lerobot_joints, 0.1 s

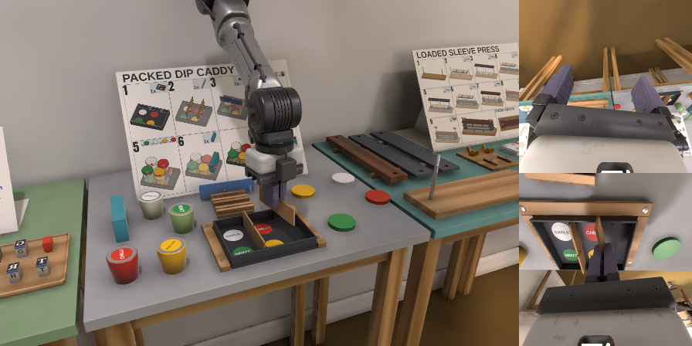R joints -35 16 -18 99 3 -60 -9, 105 -231 870, 0 0 -100, -52 86 0, 3. L joints 17 22 -36 97 28 -97 36, 440 179 1056, 0 0 -100, 0 -100 0, 94. Torso joints 687. Base. Camera 760 -262 1231, -91 1 -42, 1 100 -1
{"right_j1.pos": -35.1, "right_j2.pos": 16.4, "right_j3.pos": -17.7, "right_j4.pos": 98.5, "right_j5.pos": 2.9, "right_j6.pos": -60.4, "right_j7.pos": -8.8, "right_grip.pos": 3, "left_j1.pos": 17.1, "left_j2.pos": 22.4, "left_j3.pos": -36.1, "left_j4.pos": 96.9, "left_j5.pos": 28.1, "left_j6.pos": -97.4, "left_j7.pos": 36.3, "left_grip.pos": 100, "t1.pos": 686.9, "forward.pos": 0.0, "left.pos": 0.0, "turn_left.pos": 0.0}

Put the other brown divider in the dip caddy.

{"right_j1.pos": -34.1, "right_j2.pos": 11.9, "right_j3.pos": -15.0, "right_j4.pos": 97.6, "right_j5.pos": 1.2, "right_j6.pos": -61.7, "right_j7.pos": -3.2, "right_grip.pos": 0, "left_j1.pos": 17.1, "left_j2.pos": 22.3, "left_j3.pos": -36.1, "left_j4.pos": 96.9, "left_j5.pos": 28.1, "left_j6.pos": -97.4, "left_j7.pos": 36.3, "left_grip.pos": 100, "t1.pos": 686.9, "forward.pos": 0.0, "left.pos": 0.1, "turn_left.pos": 0.0}
